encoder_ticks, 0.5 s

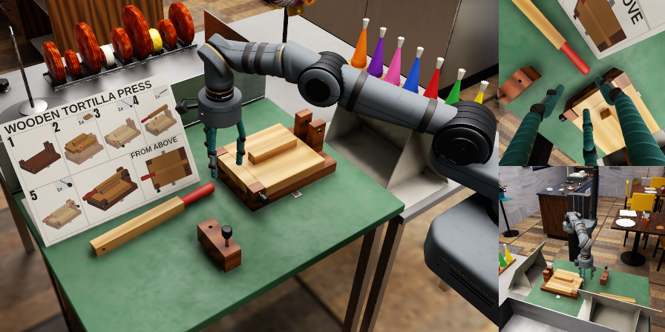R joints -14 -18 73 26 -29 97 87, 655 306 116, -1 0 -100, 100 8 -1, 74. Torso joints 789. Base. Camera -218 859 993, 61 -45 -65, -58 -82 2
1893,1849,2882,2346,1715,3153,3039,74,789,0,0,2048

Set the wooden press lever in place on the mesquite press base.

1887,1855,2884,2343,1713,3155,3038,74,789,0,51,2048
